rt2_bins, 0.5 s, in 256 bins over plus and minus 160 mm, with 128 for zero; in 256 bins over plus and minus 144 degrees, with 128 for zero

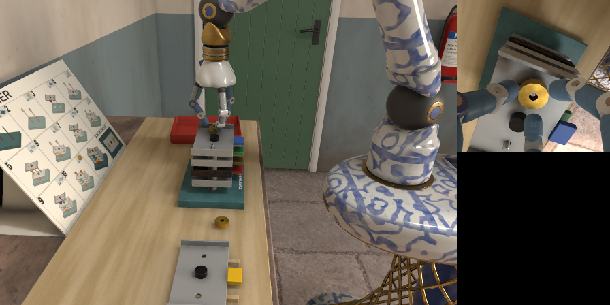R 497 -46 165, 1 0 -100, -99 12 -1, 32, tips 0 -24 147, 21 12 146, -21 12 147. Base. Camera 440 758 487, 3 -89 -45, -100 -4 2

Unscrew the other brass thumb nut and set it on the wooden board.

0 128 128 123 128 128 144 236 128 132 128 125 126 128 132 126 128 128 128 128
